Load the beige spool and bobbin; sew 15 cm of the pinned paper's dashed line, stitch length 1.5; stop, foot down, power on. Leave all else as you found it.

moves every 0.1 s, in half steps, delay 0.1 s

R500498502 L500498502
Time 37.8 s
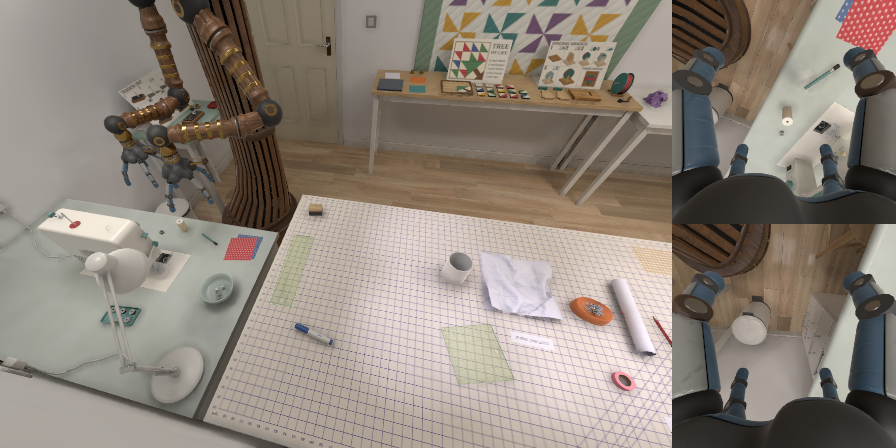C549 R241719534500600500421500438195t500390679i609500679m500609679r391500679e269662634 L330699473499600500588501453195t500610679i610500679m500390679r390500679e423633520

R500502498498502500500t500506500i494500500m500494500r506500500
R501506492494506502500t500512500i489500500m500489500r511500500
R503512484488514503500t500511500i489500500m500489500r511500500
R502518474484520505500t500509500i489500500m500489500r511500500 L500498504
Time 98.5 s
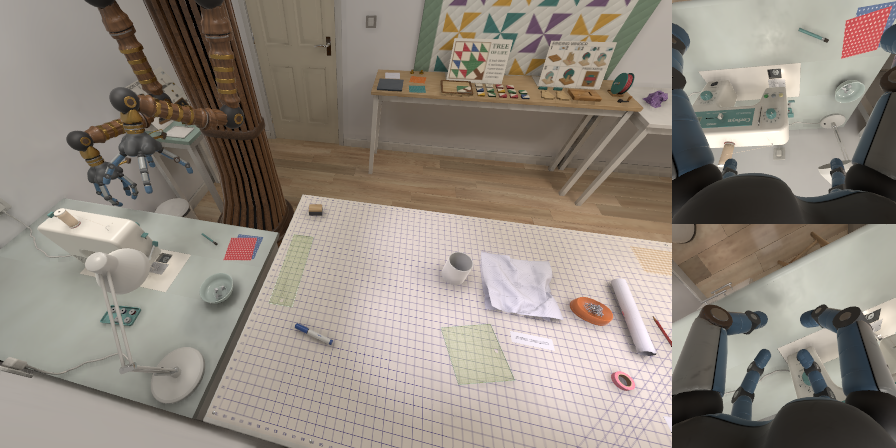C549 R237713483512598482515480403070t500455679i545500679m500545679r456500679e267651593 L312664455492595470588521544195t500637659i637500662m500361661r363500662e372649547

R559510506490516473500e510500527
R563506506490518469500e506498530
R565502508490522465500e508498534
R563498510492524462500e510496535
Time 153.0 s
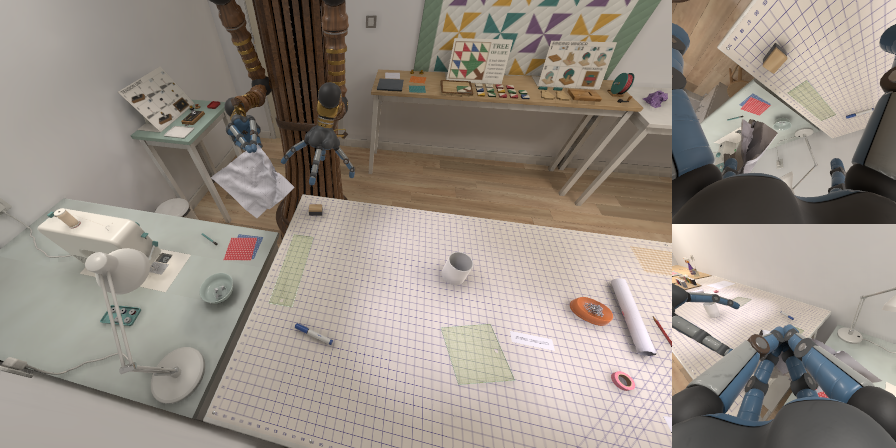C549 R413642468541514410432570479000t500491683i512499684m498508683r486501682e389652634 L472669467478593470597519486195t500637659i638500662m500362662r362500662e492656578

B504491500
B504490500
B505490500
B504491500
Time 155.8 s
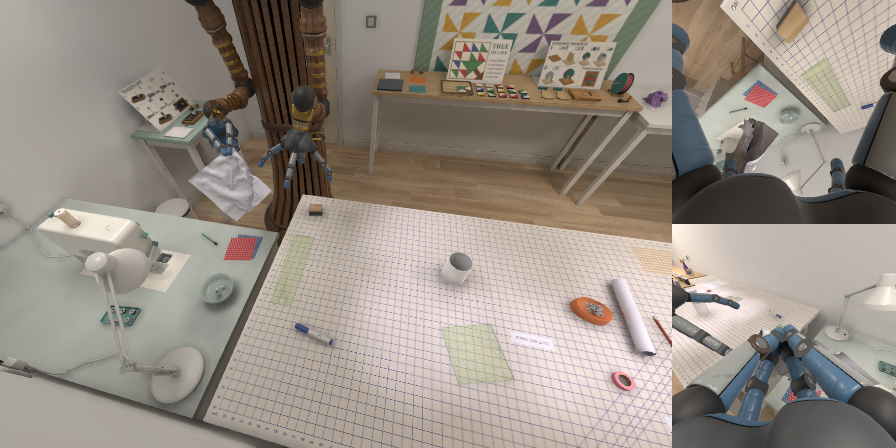C549 R391642464541514410432570479000t500491683i512499684m498508683r486501682e367652630 L450669463478593470597519486195t500637659i638500662m500362662r362500662e470656574

B504492500
B503492500
B503493500
B503494500
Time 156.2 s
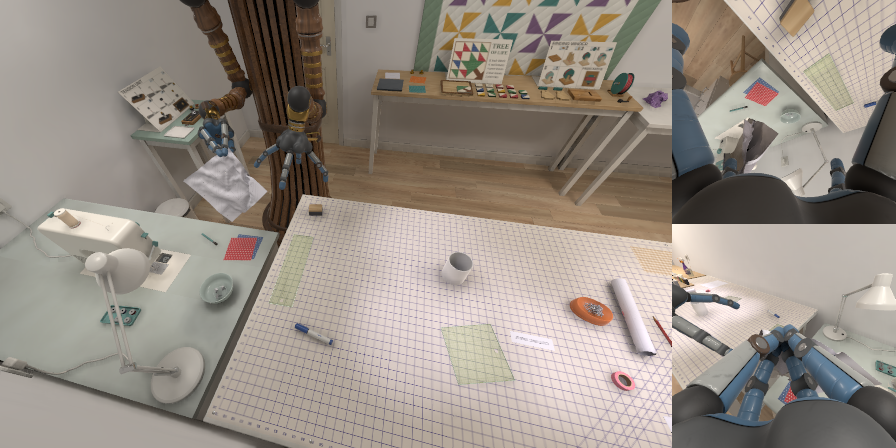C549 R387642463541514410432570479000t500491683i512499684m498508683r486501682e363652629 L446669462478593470597519486195t500637659i638500662m500362662r362500662e467656573

B502495500
B501496500
hold
B501499500
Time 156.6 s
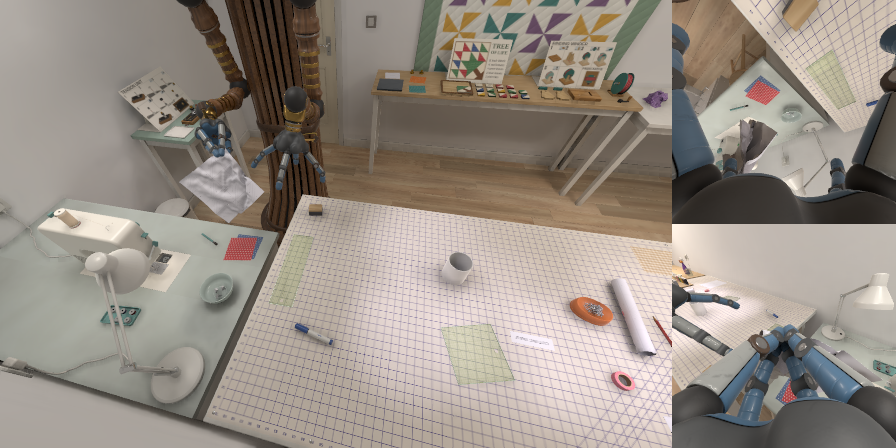C549 R384642463541514410432570479000t500491683i512499684m498508683r486501682e361652629 L443669462478593470597519486195t500637659i638500662m500362662r362500662e464656572

hold
B501499500
B501498500
B501496500
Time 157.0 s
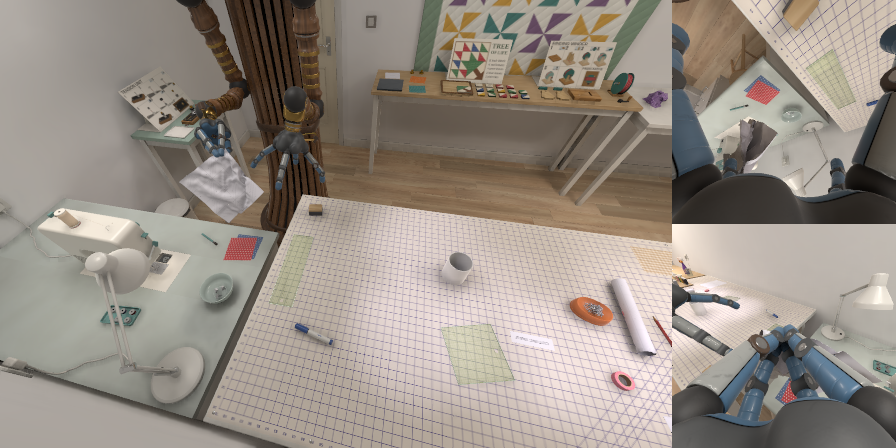C549 R384642463541514410432570479000t500491683i512499684m498508683r486501682e360652629 L443669461478593470597519486195t500637659i638500662m500362662r362500662e464656572

B502495500
B503494500
B503493500
B503492500
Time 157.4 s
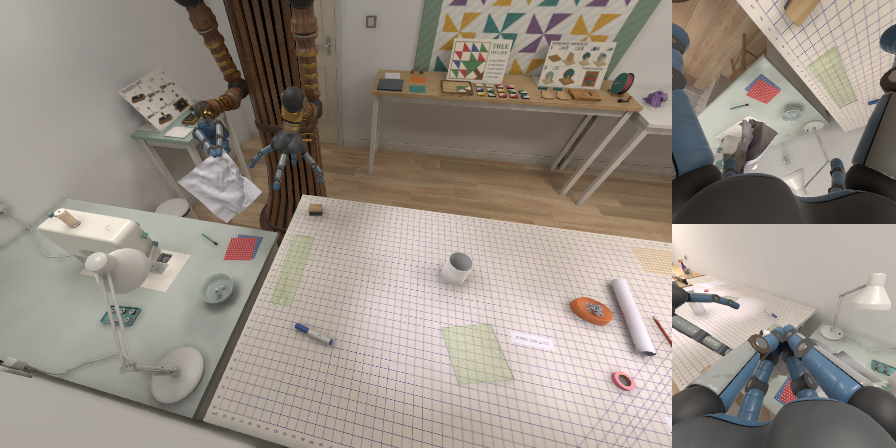C549 R382642462541514410432570479000t500491683i512499684m498508683r486501682e358652628 L441669461478593470597519486195t500637659i638500662m500362662r362500662e461656572

B503492500
B504492500
B504491500
B504490500
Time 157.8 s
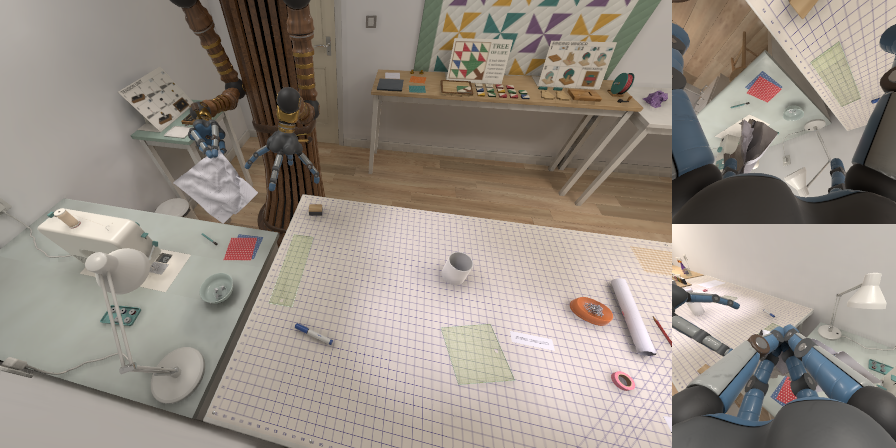C549 R378642462541514410432570479000t500491683i512499684m498508683r486501682e354652627 L437669460478593470597519486195t500637659i638500662m500362662r362500662e458656571

B504490500
B504491499
B504491499
B504491500
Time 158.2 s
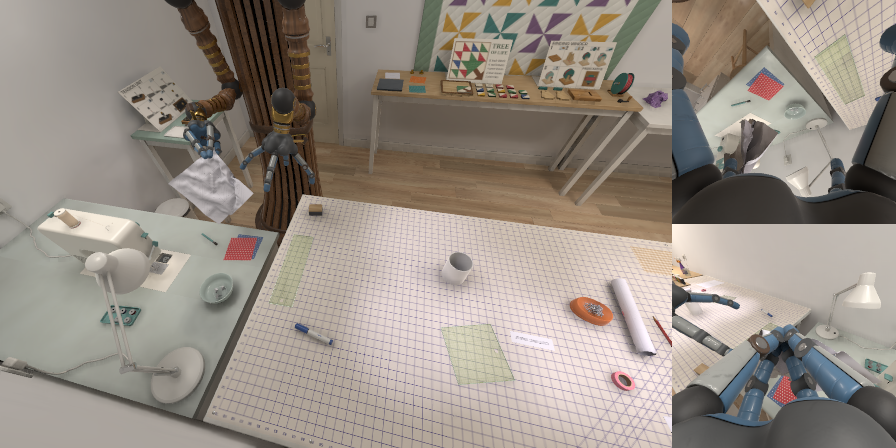C549 R373642461541514410432570479000t500491683i512499684m498508683r486501682e350652627 L432669459478593470597519486195t500637659i638500662m500362662r362500662e453656570

B504492501
B503493500
B503493500
B502494500
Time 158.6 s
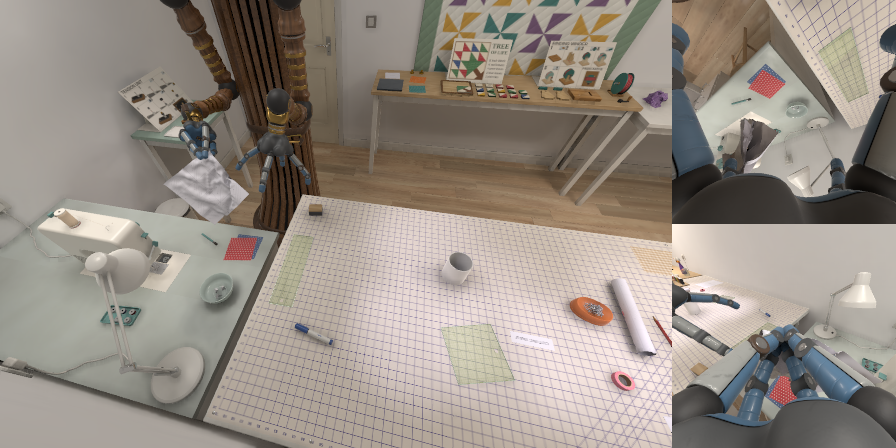C549 R369642460541514410432570479000t500491683i512499684m498508683r486501682e346652626 L429669459478593470597519486195t500637659i638500662m500362662r362500662e449656569

B502495500
B502496500
hold
hold
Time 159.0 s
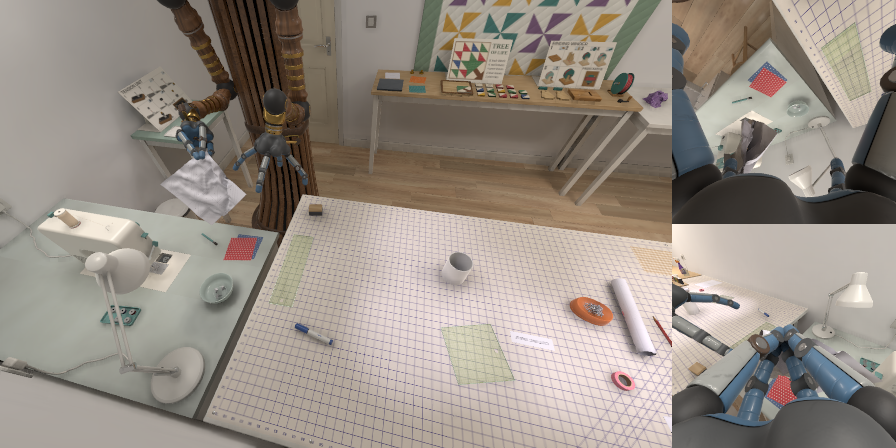C549 R367642460541514410432570479000t500491683i512499684m498508683r486501682e344652625 L426669458478593470597519486195t500637659i638500662m500362662r362500662e447656569

B500499500
hold
B501498500
B502496500
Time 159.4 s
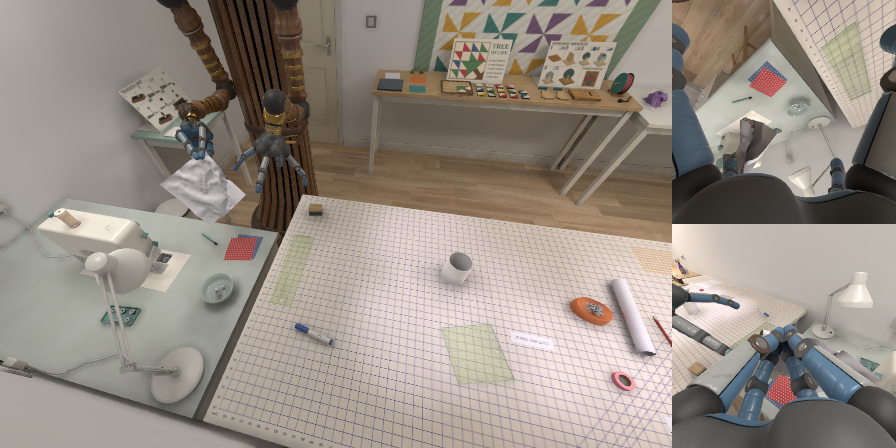C549 R367642459541514410432570479000t500491683i512499684m498508683r486501682e343652625 L426669458478593470597519486195t500637659i638500662m500362662r362500662e446656569

B502494500
B503494500
B503493499
B503492500
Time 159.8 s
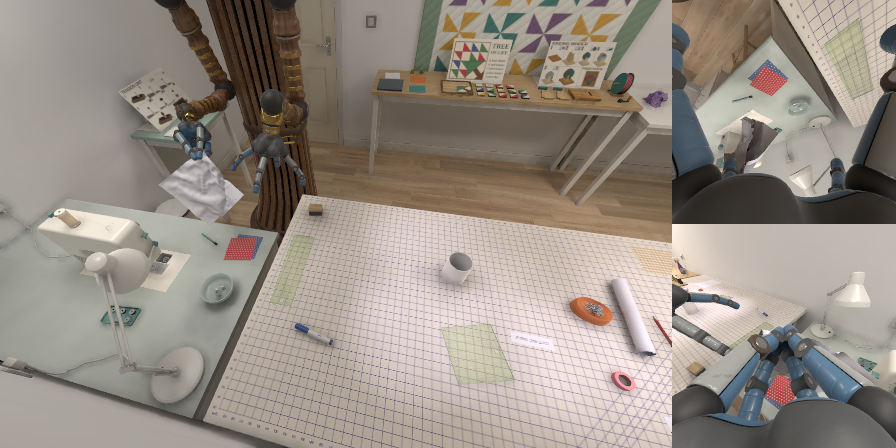C549 R364642459541514410432570479000t500491683i512499684m498508683r486501682e341652625 L424669458478593470597519486195t500637659i638500662m500362662r362500662e444656568

B504492500
B504492500
B504491500
B504490500
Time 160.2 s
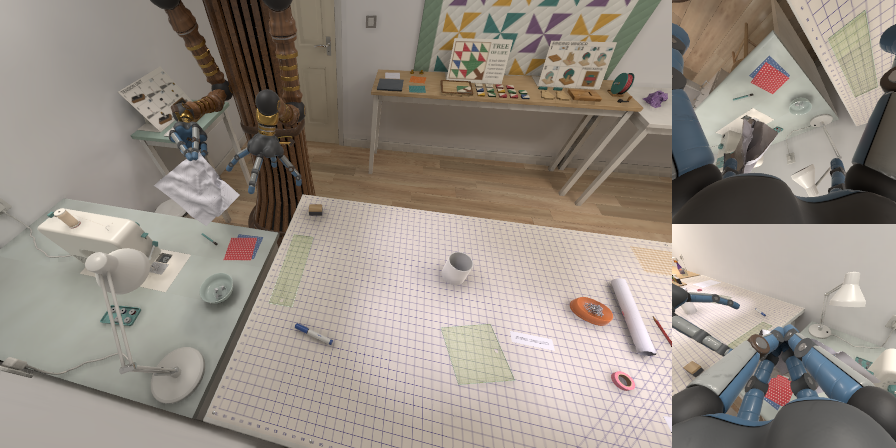C549 R360642458541514410432570479000t500491683i512499684m498508683r486501682e337652624 L420669457478593470597519486195t500637659i638500662m500362662r362500662e440656568

B504490500
B504491500
B504491500
B504491500
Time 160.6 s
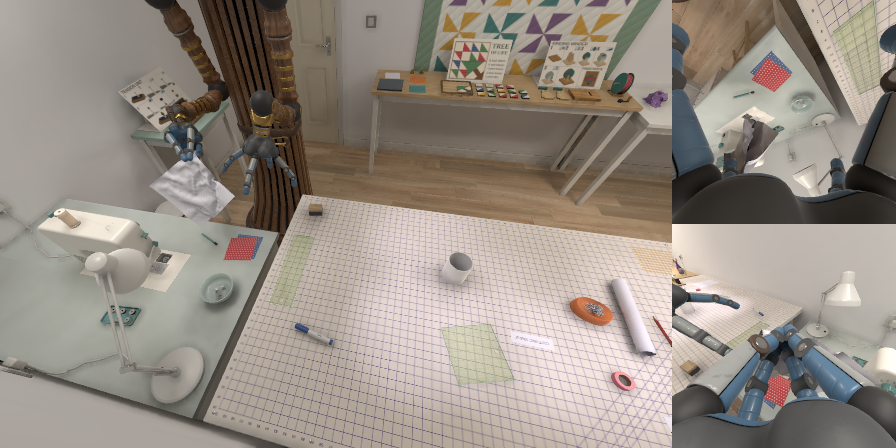C549 R356642457541514410432570479000t500491683i512499684m498508683r486501682e333652623 L415669456478593470597519486195t500637659i638500662m500362662r362500662e436656567

B503492500
B503493500
B503493500
B503494500
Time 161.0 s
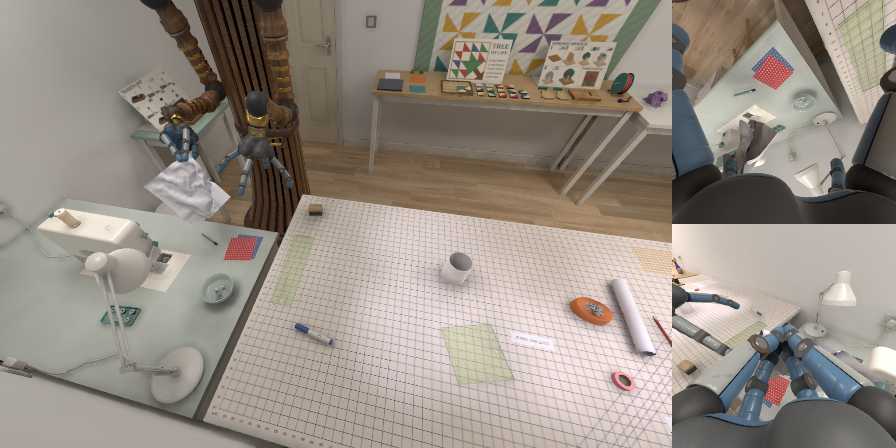C549 R352642457541514410432570479000t500491683i512499684m498508683r486501682e329652623 L411669455478593470597519486195t500637659i638500662m500362662r362500662e432656566

B502496500
B501497500
hold
B501499500
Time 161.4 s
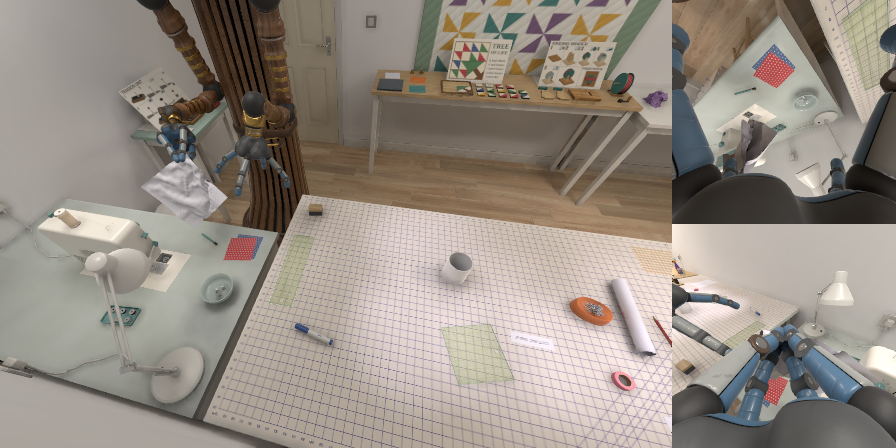C549 R350642456541514410432570479000t500491683i512499684m498508683r486501682e327652622 L409669455478593470597519486195t500637659i638500662m500362662r362500662e430656566

B501499500
B501497500
B502495500
B503494500
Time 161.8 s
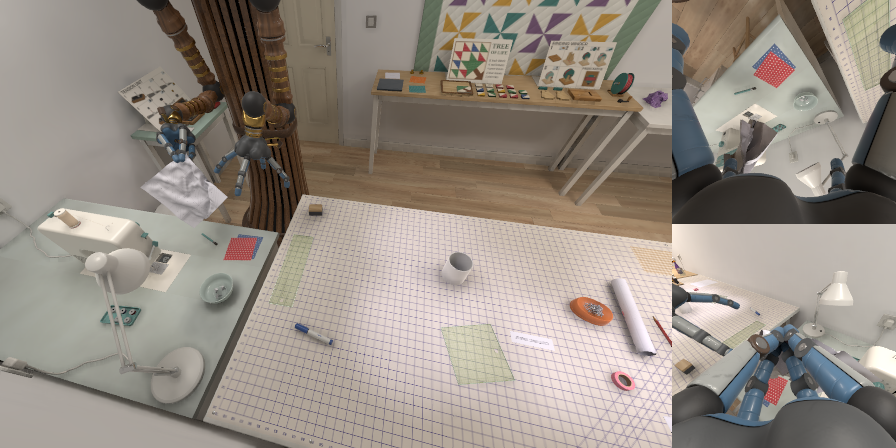C549 R350642456541514410431570479000t500491683i512499684m498508683r486501682e326652622 L409669455478593470597519486195t500637659i638500662m500362662r362500662e429656566

B503492500
B504490500
B505489500
B505488499
